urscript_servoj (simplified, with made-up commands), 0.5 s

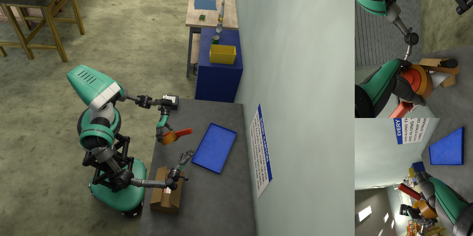R joints 35 27 11 81 111 -87 76, 532 -237 1203, -15 84 51, 68 47 -57, 30, tips 55 104 74, 27 143 97, 5 154 102, -18 145 97, -39 121 88. L joints 54 13 -36 103 83 -85 -88, 441 -88 1124, 47 -52 -71, 74 67 0, 96, tips 15 9 124, 21 -110 122, 5 -109 125, -13 -106 122, -28 -100 104. Torso joints 313. Base. Camera 475 -1068 2457, 2 65 -76, 100 0 3
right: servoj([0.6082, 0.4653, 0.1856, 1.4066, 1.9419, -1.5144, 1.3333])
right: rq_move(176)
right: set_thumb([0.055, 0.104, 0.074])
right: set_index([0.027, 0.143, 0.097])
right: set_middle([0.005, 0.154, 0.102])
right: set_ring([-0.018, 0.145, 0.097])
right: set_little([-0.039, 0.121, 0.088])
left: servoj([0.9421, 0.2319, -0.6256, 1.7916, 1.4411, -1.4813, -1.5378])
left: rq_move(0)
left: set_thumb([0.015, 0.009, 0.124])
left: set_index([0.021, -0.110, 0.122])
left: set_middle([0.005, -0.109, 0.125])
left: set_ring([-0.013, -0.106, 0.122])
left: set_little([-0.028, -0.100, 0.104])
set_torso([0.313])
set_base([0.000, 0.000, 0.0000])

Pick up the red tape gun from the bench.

right: servoj([0.6111, 0.4648, 0.1834, 1.4013, 1.9405, -1.5144, 1.3315])
right: rq_move(177)
right: set_ring([-0.018, 0.146, 0.097])
right: set_little([-0.040, 0.123, 0.085])
left: servoj([0.9430, 0.2321, -0.6242, 1.7891, 1.4424, -1.4806, -1.5410])
left: rq_move(21)
left: set_thumb([0.011, -0.039, 0.124])
left: set_index([0.020, -0.086, 0.128])
left: set_middle([0.005, -0.087, 0.125])
left: set_ring([-0.010, -0.095, 0.124])
set_base([-0.007, -0.124, 0.1816])
